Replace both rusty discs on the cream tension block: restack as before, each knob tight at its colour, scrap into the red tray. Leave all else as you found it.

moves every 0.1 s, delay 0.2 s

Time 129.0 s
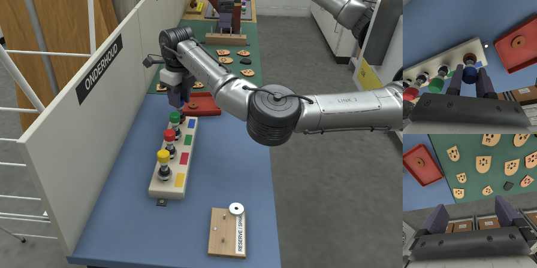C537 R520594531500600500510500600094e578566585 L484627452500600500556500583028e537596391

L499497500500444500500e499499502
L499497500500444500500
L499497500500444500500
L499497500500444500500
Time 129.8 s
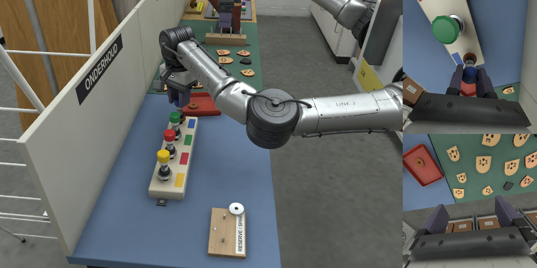C537 R519594531500600500510500600094e578566585 L484627452500600500414500552028e537599392

L499497499500444500500
L499497500500453500500e501501500
L500497500500473500500
L500497500500491500500
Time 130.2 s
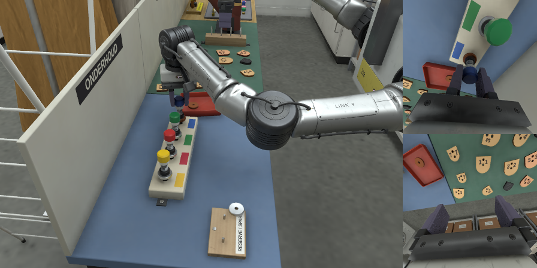C537 R519594531500600500510500600094e578566585 L483627452500600500403500474028e537601393

hold
hold
L500497499500500500510
hold
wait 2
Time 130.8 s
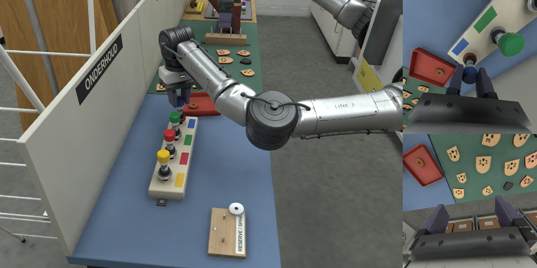C537 R519594531500600500510500600094e578565585 L483627452500600500413500452028e537601393

hold
hold
L500502500500503500500
L500503501500511500500
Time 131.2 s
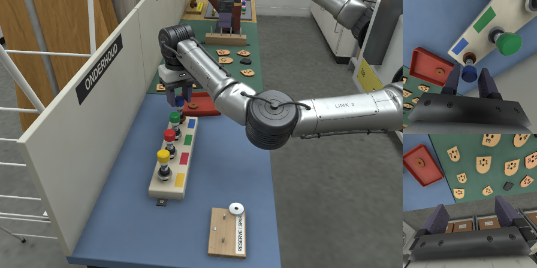C537 R519594531500600500510500600094e578565585 L483626451500600500413500452038e537600393

L500503500500522500500
L500502500500537499500
L500501500500548499500
L500500500500552500500e500495498
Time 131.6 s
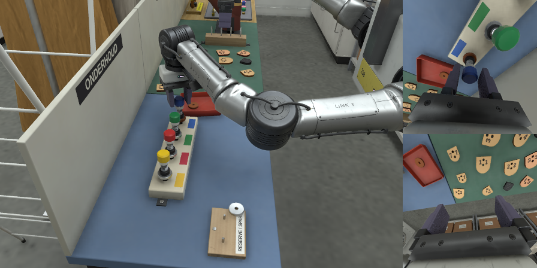C537 R519594531500600500510500600094e578565585 L483627452500600500404500472038e537600393

L500500500500552500500
L500499500500553500500
L500500500500553500500
L500500500501553500500e500494497
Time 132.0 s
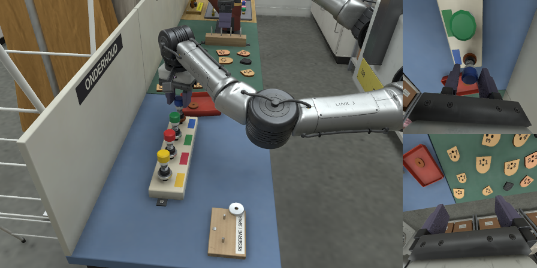C537 R519594531500600500510500600094e578566585 L483627452501600500411501545038e537599392

L500500500500553500500
L500499500500553500500
L500500500500553500500
L500500500500552500500
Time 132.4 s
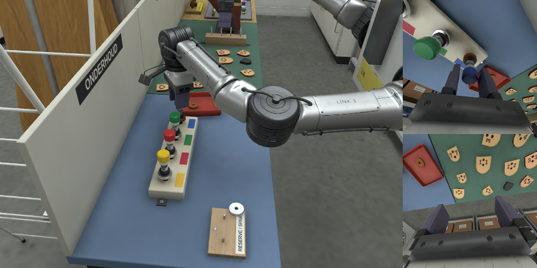C537 R519594531500600500510500600094e578565585 L483627452500600500467500594038e537597392

L500500500500553500500
L500500500500553500500e499495500
L500500500500553500500
L500499500500553500500
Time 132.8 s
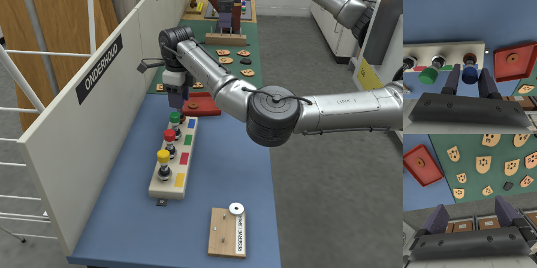C537 R519594531500600500510500600094e578565585 L483627452500600500541500591038e537597392

L500500500500553500500
L500500500500553500500e500496499
L500500500500552500500
L500499500500553500500
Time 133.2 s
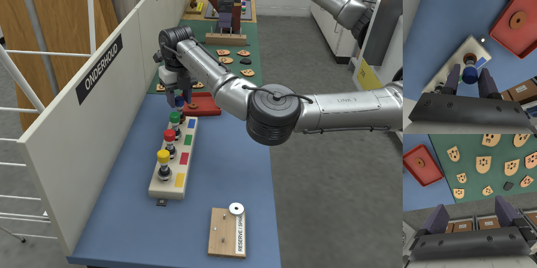C537 R519594531500600500510500600094e578566585 L483627452500600500593500537038e537595391

L500501500500545500500
L500500500500525500500
L500500500500508500500
hold
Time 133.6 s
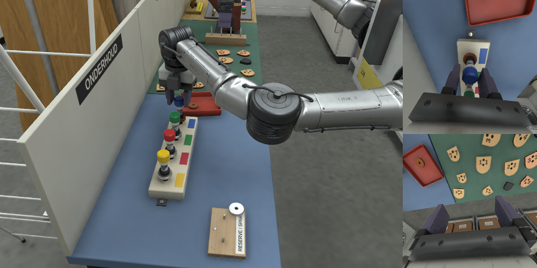C537 R519594531500600500510500600094e578565585 L483627452500600500596500471038e537594391

hold
L500500500500500500461
hold
hold
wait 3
